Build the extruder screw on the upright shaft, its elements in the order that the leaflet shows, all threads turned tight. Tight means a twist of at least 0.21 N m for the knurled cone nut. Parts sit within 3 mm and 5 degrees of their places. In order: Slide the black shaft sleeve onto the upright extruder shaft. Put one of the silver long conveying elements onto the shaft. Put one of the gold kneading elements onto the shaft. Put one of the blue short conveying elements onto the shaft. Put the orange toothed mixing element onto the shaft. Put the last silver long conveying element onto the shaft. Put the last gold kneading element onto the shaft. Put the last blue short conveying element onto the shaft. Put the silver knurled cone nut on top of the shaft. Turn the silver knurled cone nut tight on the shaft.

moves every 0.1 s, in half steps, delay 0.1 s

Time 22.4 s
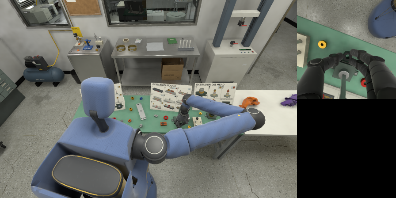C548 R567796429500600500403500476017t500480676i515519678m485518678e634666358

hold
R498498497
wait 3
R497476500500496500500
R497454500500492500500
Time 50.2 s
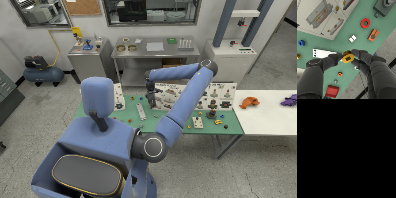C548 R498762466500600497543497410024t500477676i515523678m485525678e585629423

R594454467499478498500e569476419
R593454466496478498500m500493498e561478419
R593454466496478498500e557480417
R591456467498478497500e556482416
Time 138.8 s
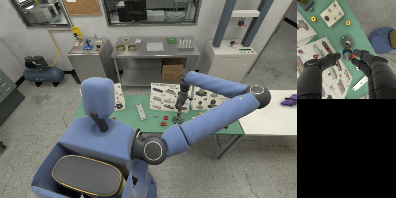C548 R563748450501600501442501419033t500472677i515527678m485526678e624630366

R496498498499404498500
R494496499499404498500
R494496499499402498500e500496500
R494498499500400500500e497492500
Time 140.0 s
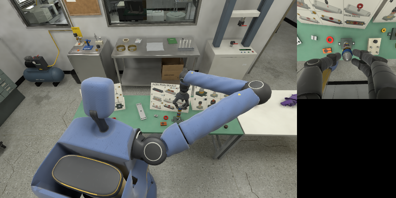C548 R562749449501600501600499496029t500474676i515525678m485526678e622624367

R498498497499404498500t500501500i500499500
R496496498500428500500t500503499i500497499m500498499
R498498497500466500500t500500501i500500501m500499500
Rm500500501
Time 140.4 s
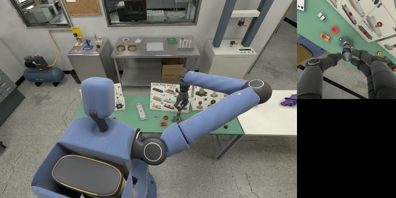C548 R562749449501600501585499552024t500476676i515523677m485523677e621622367

Ri500500501m500501501
R497496500t500505500i500494500m500496500
Rt500506500m500495500
Rt500503500i500494500m500495500
Rt500500499i500499499m500495500
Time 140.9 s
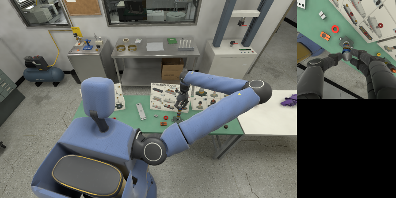C548 R563749449501600501585499553021t500478677i515520679m485521678e621622367

Rt500506498i500496498m500497499
Rt500511496i500493497m500495498
Rt500515495i500490497m500492497
Rm500492497
R497496500502524499500i500490497e502500499
R497496500502562499500
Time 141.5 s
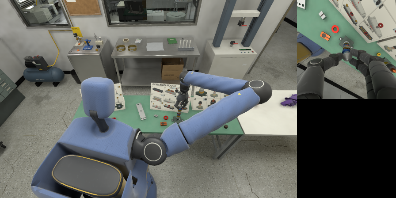C548 R562749449501600501586499551018t500479677i515519678m485519678e621622367

R497496502501588502500e504512499
R497496502501596502500
R498496501501598502500e506514498
R498496501501596502500
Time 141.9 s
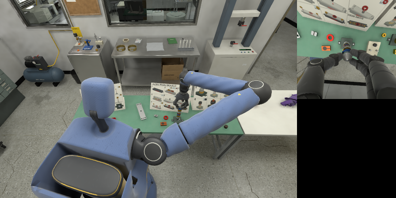C548 R562749449501600501600499491018t500479677i515519678m485519678e622623367

R498496501501598502500
R498496501501598502500e504516499
R498496501503598500500
R500496500502596499500e504510499
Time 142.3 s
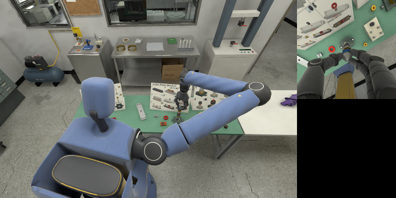C548 R562749450501600501570500428018t500479677i515519678m485519678e623626367

R501496502501596502500
R501496502501596502500e504514499
R502496499501596502500
R502496499501598502500e503512498
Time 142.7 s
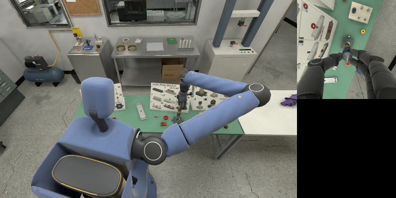C548 R563749450501600501507501400018t500479677i515519679m485519678e623628367

R502496499501598502500
R500496497502598499500
R500496497502598499500e506512495
R500498497501596502500
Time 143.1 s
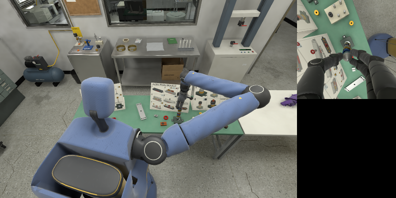C548 R563749450501600501440501420018t500479677i515519678m485519678e624630367

R500496497501596502500e505512494
R499496496501596502500
R498498497502598499500e506508495
R498498497502598499500
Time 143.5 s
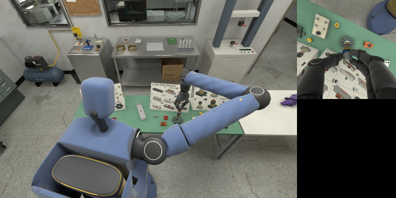C548 R564749449500600501402501478018t500480677i515519678m485520678e625632366

R498496497500598500500
R498496497501596502500e505512496
R498498497501596502500
R496496498501596502500e503510498
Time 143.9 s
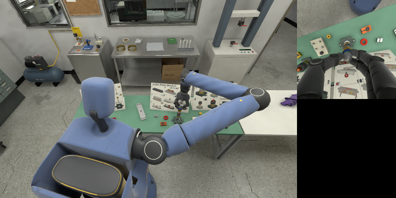C548 R564749449501600501412500547018t500480677i515520679m485520678e626634366

R496496498500596500500
R496498498502598499500e503512500
R494498499503596500500
R494496499501596502500t500511496e503508498
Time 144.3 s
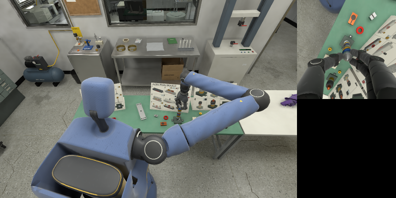C548 R563749449501600501464500593017t500480677i515519678m485519678e626635366

R494498499501598502500t500505499i500496499m500497499
R494498499500598500500t500499500i500501500m500501500e503508500
R494496499500578500500t500499500i500502500m500502500
R494498499500542500500t500498500i500503500m500503500
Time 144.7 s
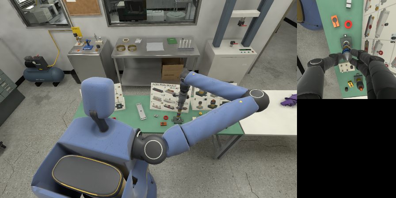C548 R563749449501600500532499595020t500478677i515520679m485520678e627637366

R497498500t500497499i500504500m500504500
Rt500494499i500507500m500507500
Rt500494499i500505500m500505500
Rt500497500
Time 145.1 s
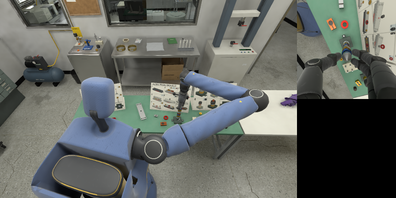C548 R563749449501600500543499590031t500473677i515525679m485526678e627637367

R498496497502482499500
R498496497500444500500t500501500e502498493
R499496498500414500500
R499496498499404498500e499496498
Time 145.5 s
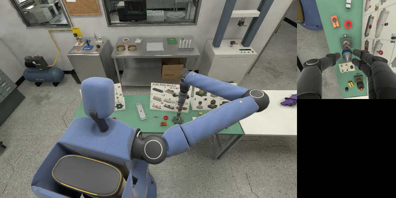C548 R563749449501600501517499599034t500471677i515527679m485527678e627637366

R500498497499404498500
R500496500499404498500e501492494
R500498500499404498500
R497496500499404498500
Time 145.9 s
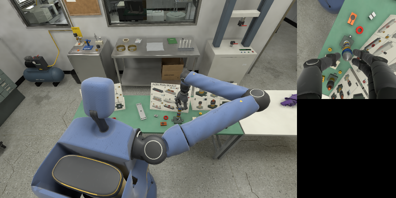C548 R563749449501600501450500586034t500471677i515527679m485527678e626635366

R497498500499404498500e500496497
R500498500499404498500
R498496501500402497500e499494498
R498496501499404498500
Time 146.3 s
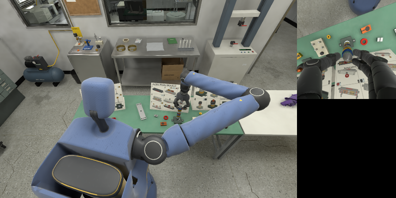C548 R564749449501600500406501533034t500471677i515527679m485527678e626634366

R497496500499402498500e500494497
R497498500499404498500
R496496501499402498500e500492497
R496496501499404498500
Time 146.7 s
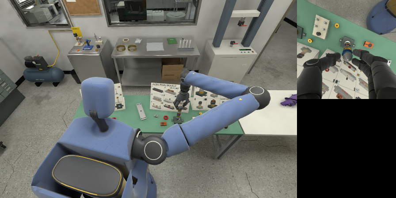C548 R564749449501600501407501464034t500471677i515527679m485527678e625632366

R496496501500404500500e497494500
R496498501500404500500
R497498500500402497500e499494498
R496498498500404497500
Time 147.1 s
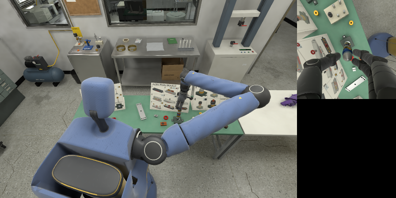C548 R563749450501600501453501412034t500471677i515527679m485527678e624630367

R494496499499404498500e499490498
R494496499499404498500
R494496499499404498500
R495498496499402498500e499494498
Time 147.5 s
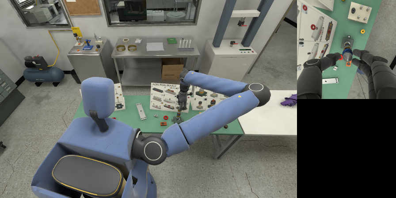C548 R563749450501600501522500402034t500471677i515527679m485527678e623627367

R496496498500404500500
R495496496500404500500e499494496
R496498495499404498500
R496496495499404498500t500502500i500496499m500497500e497492500
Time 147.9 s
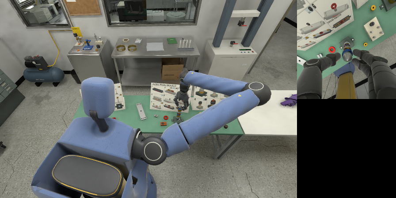C548 R562749450501600501580500440034t500471677i515527679m485527678e623626367

R498496497499404498500i500497499m500498499
R498496497499404498500m500498500e499494496
R498498494499402498500t500503499i500498499m500498499
R498498497499404498500t500507498i500495499m500495499e499492496
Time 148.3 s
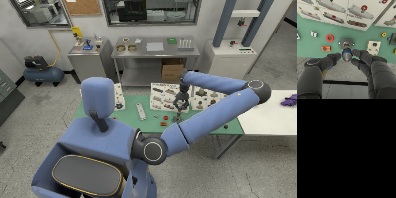C548 R562749449501600501600499507029t500473677i515524678m485525678e622623368

R498496497500414500500t500502500i500499500m500499500
R496496498500450500500t500504499i500497499m500497499
Rt500498501i500502501m500501501
R499498498
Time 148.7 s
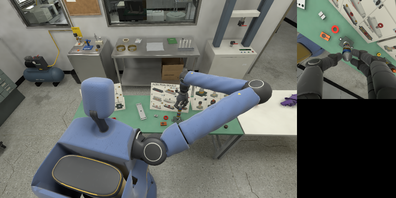C548 R562749449501600501585499553022t500477676i515522677m485522677e621622367

Ri500497501m500497501
hold
Ri500495500m500495500
Ri500499500m500495500
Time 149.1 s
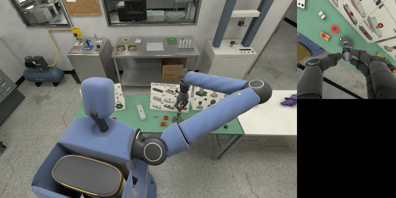C548 R563749449501600501585499553023t500475677i515520678m485520678e621622367

Rm500498500
Rt500504499i500496499m500497499
Rt500508498i500493498m500495498
Rt500506498i500494498
R496496498500512500500t500506498i500494498m500495498
R497496500500546500500t500506498m500494498e503506500
R496496501501580502500i500494498
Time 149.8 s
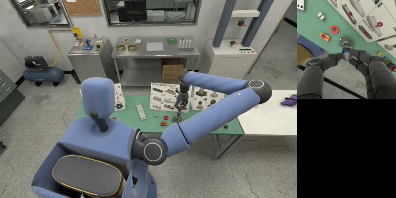C548 R563749449501600501588499547019t500477676i515519678m485518678e621622367

R496496501501596502500t500507498i500493498e504514502
R496496501501596502500t500508497i500493497m500493497
R497496502501598502500t500509497i500492497m500492497e504512499
R498496501501598502500i500491497
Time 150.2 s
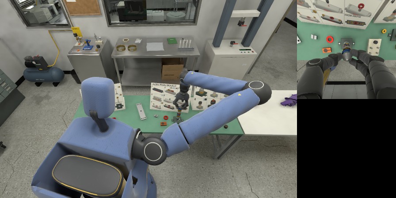C548 R562749449501600501598499481018t500478676i515519678m485518678e622624367

R498496501502596499500
R498496501502596499500e506514501
R498496501501598502500i500492497
R498496501501598502500e506512495
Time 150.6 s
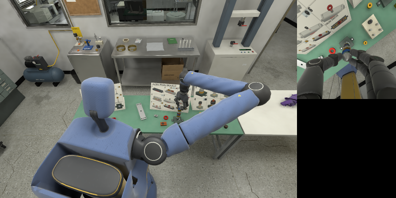C548 R563749450501600501562500421018t500478676i515518678m485518678e623626368

R500496500501596502500
R500496500503596500500e505512496
R500496500503596500500
R500496500501596502500
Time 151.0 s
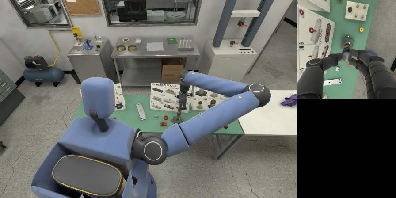C548 R563749450501600501496501400018t500478676i515518678m485518678e624628367

R500496500501598502500e505514496
R502496499500598500500
R502496499500596500500e505510496
R502496499501596502500
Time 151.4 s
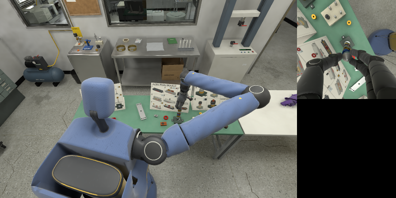C548 R563750450501600500432501427018t500478676i515518678m485518678e624630367

R500496497503596500500e507512492
R500496497502598499500
R499496498502598499500e504510499
R498498497501598502500
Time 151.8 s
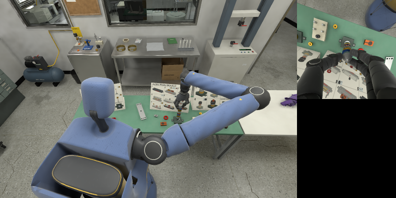C548 R563750449501600501401501489018t500478676i515519678m485519678e625632366

R498496497501596502500e505510494
R499496496501596502500
R498496497500596500500e505508496
R498498497500598500500
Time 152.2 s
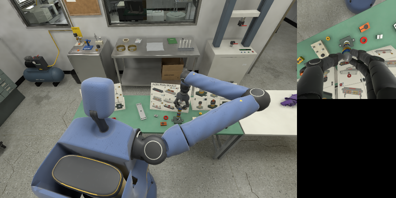C548 R563750449501600501417500556018t500478676i515519678m485518678e626634366

R498498497500598500500e503510500
R496496498503598500500
R496496498503596500500e503512498
R495498496501596502500t500506498i500495498m500495498
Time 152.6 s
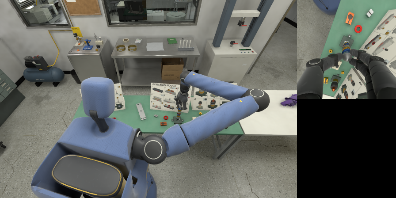C548 R563750449501600501474499597018t500478676i515518678m485518678e626636366

R496496498501596502500t500501500i500499500m500499500e502508499
R496496498500590500500t500499500i500501500m500501500
R496496498500556500500t500497500i500503500m500503500
R496498498500522500500t500496500i500504500m500504500
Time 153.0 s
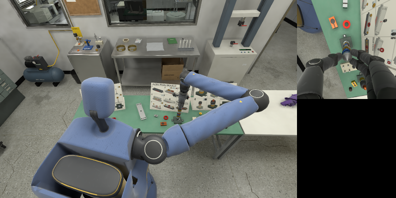C548 R563750449501600501539499592021t500477676i515520678m485520678e627637366

Rt500495500i500506500m500507500
Rt500497500i500506500
Ri500504500
R497496500500492500500m500501500
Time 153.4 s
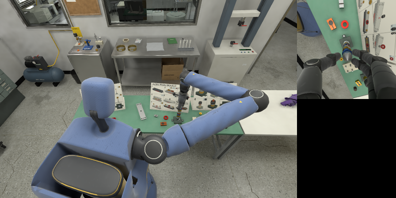C548 R563750449501600501543499590032t500472676i515526678m485526678e627637366

R499496498500460500500e502498493
R499498498500426500500
R499496498499406498500e500496497
R500496497499404498500
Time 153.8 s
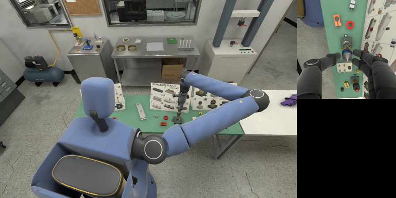C548 R563750449501600501508499600033t500472676i515527678m485527678e627637366

R500496500499404498500e500496497
R499498498499404498500
R499496498499402498500e499494498
R499496498499402498500
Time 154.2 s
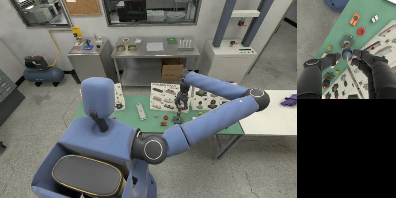C548 R563750449501600501441500581033t500472676i515527678m485527678e626635366

R498496501500404500500e499494496
R498498501500404500500
R498496501500404497500
R498496501500402497500e497494502
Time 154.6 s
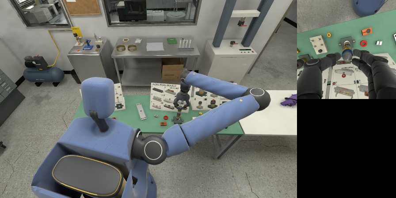C548 R564750449501600501403500523033t500472676i515527678m485527678e626634366

R496496501499404498500
R496496501499404498500e497494502
R497498500499402498500
R497496500499402498500e497492500
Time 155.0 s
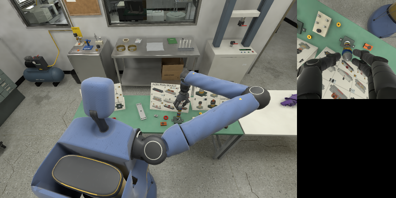C548 R563750449501600501411501454033t500472676i515527678m485527678e625632366

R496496501499404498500
R496496501502404499500e496494501
R496498498500404500500
R496496498499404498500e499494498
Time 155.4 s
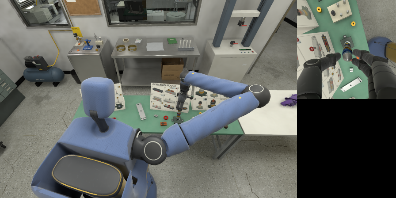C548 R563750450501600501463501407033t500472676i515527678m485527678e624630367

R494496499499404498500
R494496499499402498500e499490498
R494498499499402498500
R496496498499404498500
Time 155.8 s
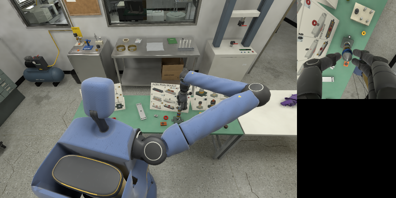C548 R563749450501600501532500405033t500472676i515527678m485527678e623627367

R495498496500404500500e499494496
R496496495500404500500
R496496495499402498500
R496496498499404498500i500499500m500499500e499494498
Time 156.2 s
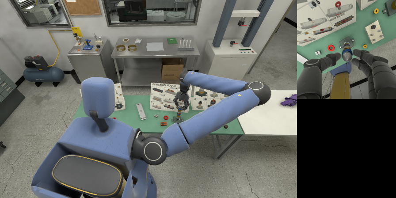C548 R562749449501600501586499449033t500472676i515527678m485527678e622625367

R496496498500402500500t500504499i500497499m500496499
R498496497500404500500t500501500i500499500m500499500e501492492
R498498494499404498500t500504499i500496499m500496499
R499496496500406497500t500501500i500498500m500499500
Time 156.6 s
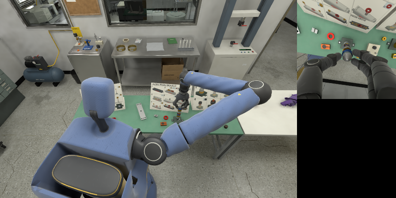C548 R562749449501600501598499517029t500474676i515526678m485525678e622623367

R498496497499436498500t500503499m500497499e500496497
R499496498500472500500t500499501m500500501
R497498500t500501500i500499500m500498500
Rt500499501m500499500
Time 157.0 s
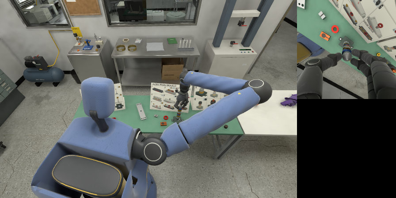C548 R563749449501600501585499553026t500475676i515524678m485523678e621621367

Rt500504501i500496501m500495500
hold
Rt500505500i500496500m500496500
Rt500499500i500494500m500499500
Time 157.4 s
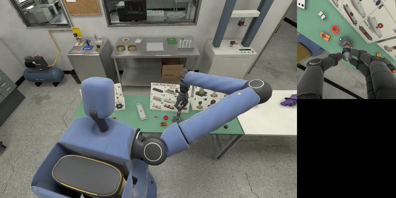C548 R562749449501600501585499553021t500477677i515521679m485520678e621622367

Rt500505498i500496499m500497499
Rt500510497i500494498m500493498
Rt500511496i500494497m500493497
R496496498500502500500t500509497
R497496500500532500500m500494498
R497496500500570500500e504510499
R497496500501590502500t500509497m500493498
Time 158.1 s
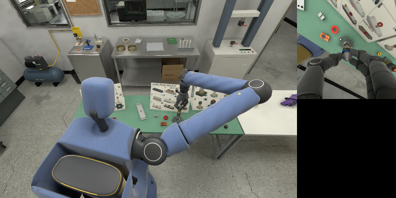C548 R562749449501600501589499545018t500479677i515519678m485519678e621622367

R497496500501596502500t500510496i500493497m500492497e506514498
R498496501501596502500t500512496i500492497m500491497
R498496501500598500500
R498496501500596500500e506510498
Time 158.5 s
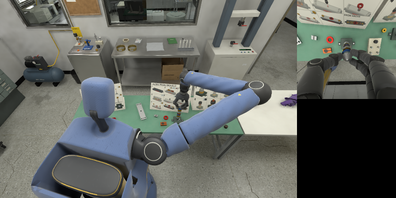C548 R562749449501600501598500479018t500479677i515519678m485519678e622624367

R498496501503596500500
R498496501503598500500
R500496500501598502500e504516499
R500496500500598500500
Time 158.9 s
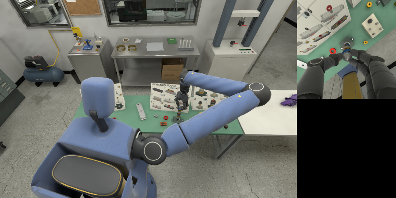C548 R563749450501600501560500420018t500479677i515519678m485519678e623627367

R500496500500598500500e504510499
R500496500501598502500
R500496500503598500500e506512495
R499496498503598500500
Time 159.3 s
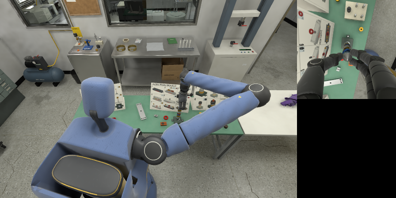C548 R563749450501600501492501400018t500479677i515519678m485519678e624629367

R499496498500596500500e506510495
R500498497501596502500
R499496498500596500500e506510495
R499496498500598500500
